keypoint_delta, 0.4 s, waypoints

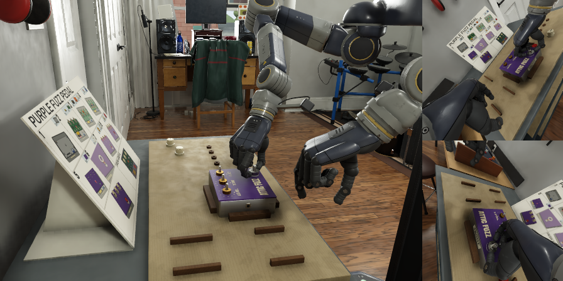R 105 348 721, 1 100 2, -60 2 -80, 16, tips 16 25 107, 17 68 108, 7 43 74, -10 40 65, -22 39 59. L 190 274 494, -2 100 1, 97 2 -25, 28, tips 15 -17 124, 15 -76 125, 6 -43 74, -10 -40 66, -21 -39 59. Base. Camera 405, 0 34 94, 100 -1 0

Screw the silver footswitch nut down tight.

R500500500497499497503499504t501504500i500496500m500500500r500500500l500500501 L500500501496500500504500498t500499500m500500500r500500500l500500500 B500500500
